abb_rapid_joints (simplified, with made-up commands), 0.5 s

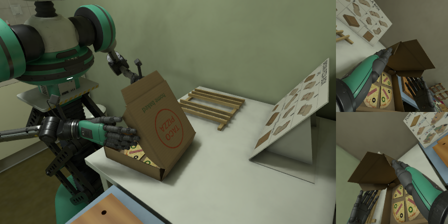R joints -18 34 -12 133 48 -13 65, 412 -66 955, 29 95 -8, 96 -29 -2, 30, tips 55 104 74, 27 144 97, 5 153 102, -17 145 98, -40 123 85. L joints -18 35 -13 133 43 -12 70, 408 62 954, 29 -95 -8, -96 -29 1, 29, tips 55 -104 74, 27 -143 97, 4 -152 103, -17 -145 97, -40 -123 85. Torso joints 257. Base. Camera 854 -483 1317, -47 73 -50, 85 52 -4
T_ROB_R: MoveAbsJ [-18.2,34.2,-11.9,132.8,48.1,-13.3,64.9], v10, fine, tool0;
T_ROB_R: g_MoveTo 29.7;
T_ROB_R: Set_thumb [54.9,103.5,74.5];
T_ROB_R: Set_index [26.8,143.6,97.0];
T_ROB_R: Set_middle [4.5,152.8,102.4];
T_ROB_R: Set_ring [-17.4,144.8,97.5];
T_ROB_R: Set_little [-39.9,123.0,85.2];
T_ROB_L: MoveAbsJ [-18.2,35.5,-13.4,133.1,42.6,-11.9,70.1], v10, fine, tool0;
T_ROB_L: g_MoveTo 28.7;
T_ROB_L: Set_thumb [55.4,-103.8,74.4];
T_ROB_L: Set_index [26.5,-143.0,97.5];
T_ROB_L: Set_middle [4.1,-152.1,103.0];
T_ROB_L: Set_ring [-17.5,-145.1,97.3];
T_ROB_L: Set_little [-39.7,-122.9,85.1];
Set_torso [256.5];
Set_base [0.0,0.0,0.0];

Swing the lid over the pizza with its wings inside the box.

T_ROB_R: MoveAbsJ [-23.1,42.2,-14.5,132.8,51.9,-4.4,63.6], v80, fine, tool0;
T_ROB_R: g_MoveTo 14.1;
T_ROB_R: Set_index [25.7,140.6,99.9];
T_ROB_R: Set_middle [3.4,146.4,109.1];
T_ROB_R: Set_ring [-17.1,144.4,97.7];
T_ROB_L: MoveAbsJ [-24.6,37.6,-14.8,133.9,42.2,-6.2,68.2], v80, fine, tool0;
T_ROB_L: g_MoveTo 13.5;
T_ROB_L: Set_thumb [55.4,-103.8,74.5];
T_ROB_L: Set_index [26.6,-141.4,98.9];
T_ROB_L: Set_middle [4.5,-145.6,109.9];
T_ROB_L: Set_ring [-17.3,-144.4,98.0];
T_ROB_L: Set_little [-39.7,-123.0,85.0];
